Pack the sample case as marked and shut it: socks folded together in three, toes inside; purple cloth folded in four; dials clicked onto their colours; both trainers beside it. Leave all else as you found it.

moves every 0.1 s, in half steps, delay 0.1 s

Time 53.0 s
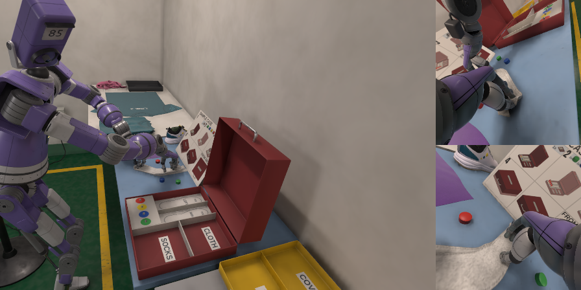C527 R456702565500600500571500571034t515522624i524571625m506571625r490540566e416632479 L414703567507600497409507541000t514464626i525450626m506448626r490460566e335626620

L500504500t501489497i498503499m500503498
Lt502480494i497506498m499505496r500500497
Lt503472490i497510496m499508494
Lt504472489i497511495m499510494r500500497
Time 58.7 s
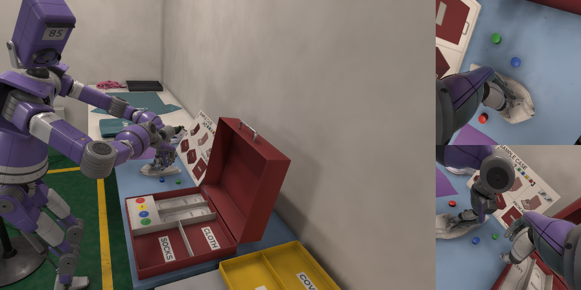C527 R457668523500600500573500568038t515520624i524573626m506573626r490540566e420617433 L437699558430570513430429504000t513462625i524452625m504448625r490457556e387626578

R500496500 L506498500t502519499i500476500m502479500r500500507
R500494500 L506496500t501522500i500479499m501482500r500501506
R500496500 L508490499498500496500t500512500i499488499m500491500r500501504
R500496500 L513474499498500490500t500504500i499496500m500495501
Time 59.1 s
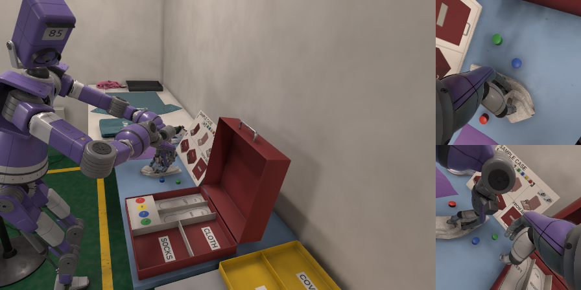C527 R457668523500600500573500568040t515519624i524574626m506574626r490540566e421617433 L438698558430570513429429504037t515480624i524427625m506428625r490459564e388625578

R500496500 L514460503498500484500
L501454517495500478500t500499500m501500500
R500498504 L481458538494502474500m500501500e448486600
R500498520500504500500 L460466556493504473500
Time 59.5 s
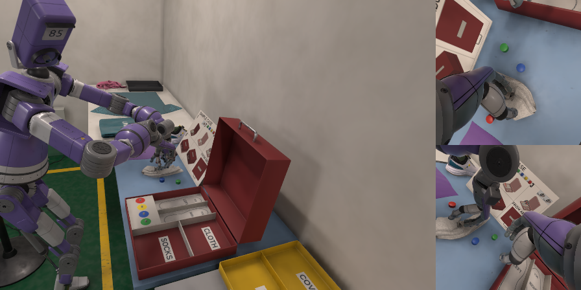C527 R457667523500600500573500568040t515519624i524574626m506574626r490540566e421617433 L440690560440580511421440506041t515481624i523425626m507425625r490459566e381623592

R503500538499508503500 L449470565492504471500
R505508565497512503500 L443474567491504473500
R505514591497518503500 L442472570491506473500
R505518606497520503500e514510618 L443474567491506473500
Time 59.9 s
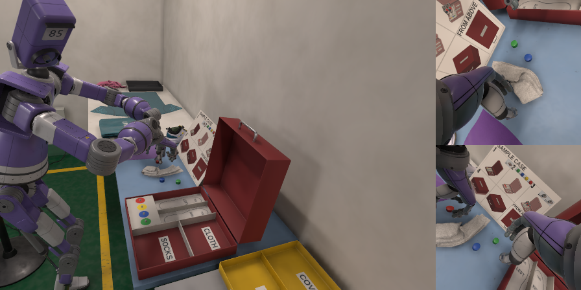C527 R458668533498600499578502563040t515519624i524574626m506574626r490540566e424620447 L430684573459591509410458512040t515481624i523425626m506426625r490459566e361621613

R507518610497522503500e506504623 L444474569493504473500
R508518612496522502500e496502632 L442474570492504471500
R509522605496522502500 L444474569493506473500
R521538593498516501500 L443474567493504473500
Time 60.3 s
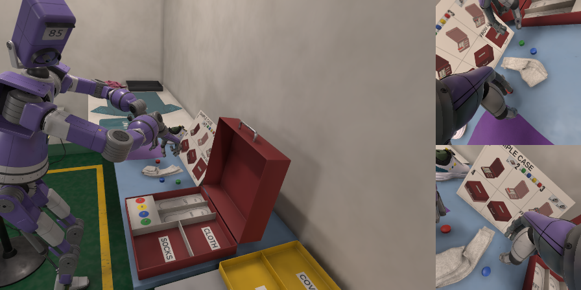C527 R459672555495600497586506550040t515519624i524574626m506574626r490540566e423620474 L418679587479598505404479517040t515481624i523425626m506426625r490459566e336614625

R533558573500512500500 L446476564491504473500
R534566544 L455480553493504479500
R531558522e477504553 L468484542496502484500
R520536507 L482492520498502490500
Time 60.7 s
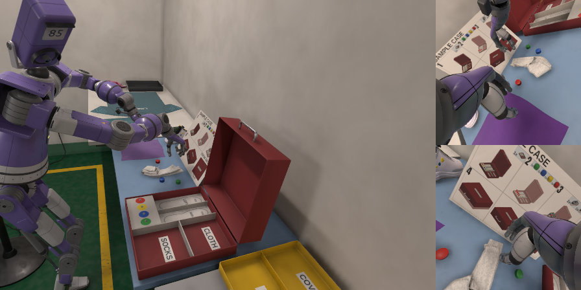C527 R465683569493600496590508543040t515519624i524574626m506574626r490540566e417621491 L409674599497600501402497521040t515481624i523425626m506426625r490459566e318605629

L496498506498500496500
L500502500
hold
hold
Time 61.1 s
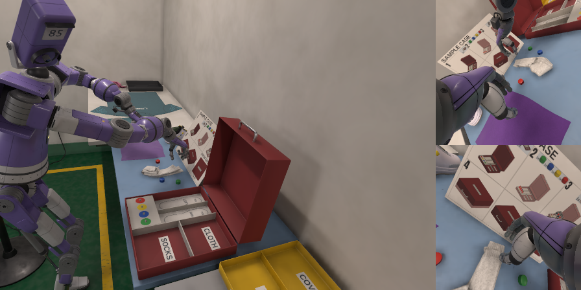C527 R467686569494600497590507543040t515519624i524574626m506574626r490540566e416621492 L408674601500600500402500521040t515481624i523425626m506426625r490459566e316604629

R503524501500496500500t500498500i500502500m500502500
R505550502500492500500t500496500i500504500m500504500
R503564503500492500500
R503560503500492500500
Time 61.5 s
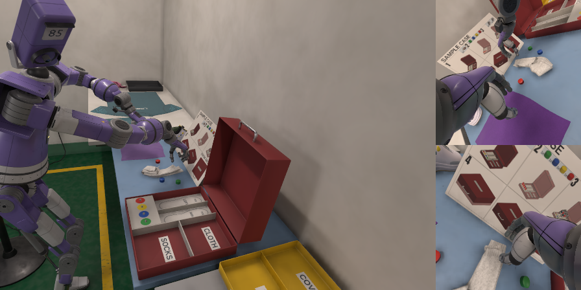C527 R467691569494600496589507546044t515518624i524576626m506576626r490540566e414623494 L408674601500600500402500521040t515481624i523425626m506426625r490459566e316604629

R501544502500494500500
R500530500
R500522500
R500520500
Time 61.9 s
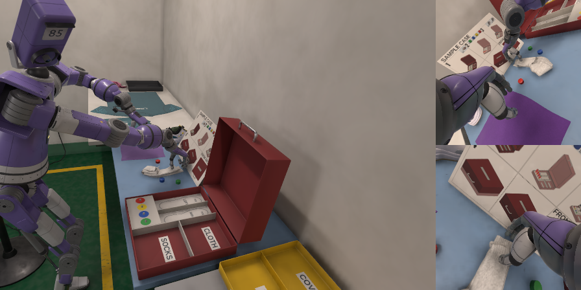C527 R467701569494600496587508549048t515516624i524578626m506578626r490540566e408626502 L408674601500600500402500521040t515481624i523425626m506426625r490459566e316604629

R501512502
hold
hold
Rm500501500
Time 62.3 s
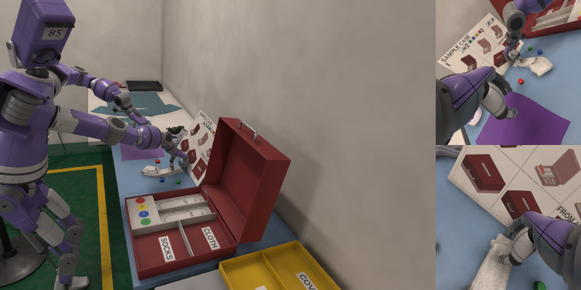C527 R468703570494600497587507549047t515515624i523577625m506578625r490540566e406625504 L408674601500600500402500521040t515481624i523425626m506426625r490459566e316604629

Rt500504500i500498500m500497500
R497504497t500506500i500495500m500495500
R494504496
R493504494t500505500i500495500m500495500
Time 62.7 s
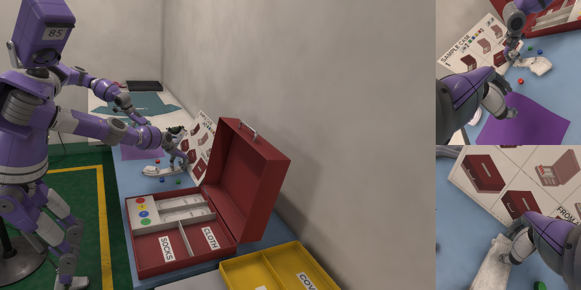C527 R467703570494600497587507549039t515520624i523574625m506573625r490540566e407626503 L408674601500600500402500521040t515481624i523425626m506426625r490459566e316604629

R493504494t500504500i500495500m500495500
R493504494t500504500i500495500m500495500
R491504495t500504500i500495500m500495500
R491504493t500504500i500495500m500495500
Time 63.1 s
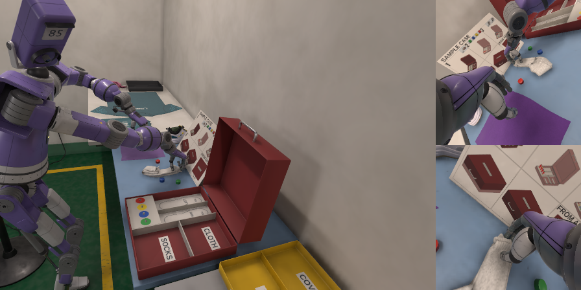C527 R466703569494600497587507549030t515524624i523569625m506568625r490540566e408627500 L408674601500600500402500521040t515481624i523425626m506426625r490459566e316604629

R490506491t500504500i500495500m500495500
R491506493t500504500i500495500m500495500
R491506493t500504500i500495500m500495500
R491506493t500503500i500495500m500495500
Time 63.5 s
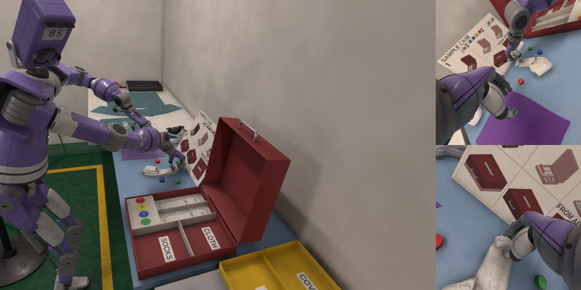C527 R465703568494600496587507549016t515531624i523563625m506561625r490540566e410628496 L408674601500600500402500521040t515481624i523425626m506426625r490459566e316604629

R491506493t500503500i500495500m500495500
R492506492t500503501i500495500m500495500
R492506492t500502501i500495500m500494500
R493506494t500503501i500494500m500494500
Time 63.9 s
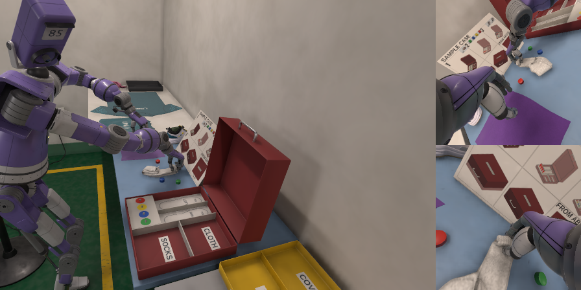C527 R463703567494600496587507550005t515537624i524557626m506556626r490540566e411629493 L408674601500600500402500521040t515481624i523425626m506426625r490459566e316604629

R496506495t500504500i500494500m500493499
R496506495t500505500i500493499m500493499
Rt500502499i500492498m500497498
Rt501512496i498493497m499492496r500500499
